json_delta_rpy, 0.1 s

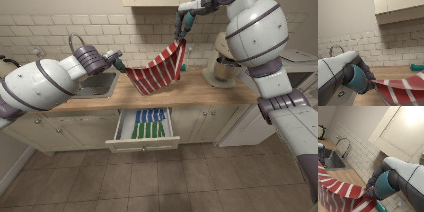R 813 -162 1319, 33 18 -93, 80 47 38, 0, tips 21 47 154, 30 64 155, 6 62 155. L 813 154 1156, 47 -33 -82, -87 -35 -35, 0, tips 20 -49 153, 30 -64 155, 6 -58 153. Base. Head -5 45. Camera 196 -7 1447, 70 -6 -71, -9 -100 0

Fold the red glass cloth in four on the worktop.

{"right": {"position": {"x": -0.8, "y": -2.4, "z": -6.2}, "rotation": {"roll": -0.5, "pitch": 1.1, "yaw": 0.4}}, "left": {"position": {"x": -1.1, "y": 3.7, "z": 7.4}, "rotation": {"roll": 2.1, "pitch": 1.0, "yaw": -1.6}}}
